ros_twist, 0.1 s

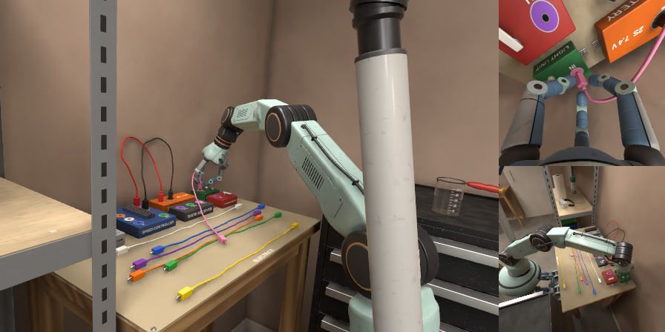R 650 -299 70, 42 11 -90, 77 48 42, 24, tips 0 -20 146, 18 10 146, -18 10 147. Base. Camera -112 595 356, 53 -83 -19, -83 -55 8

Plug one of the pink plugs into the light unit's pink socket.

twist: {linear: {x: 0.016, y: 0.010, z: 0.013}, angular: {x: -0.66, y: 0.42, z: -0.09}}
gripper: {position: 0.014}
thumb: {thumb_x: 0.000, thumb_y: 0.000, thumb_z: 0.000}
index: {index_x: -0.027, index_y: -0.016, index_z: 0.000}
middle: {middle_x: 0.000, middle_y: 0.000, middle_z: 0.000}
cmd_vel: {linear: {x: 0.000, y: 0.000}, angular: {z: 0.00}}
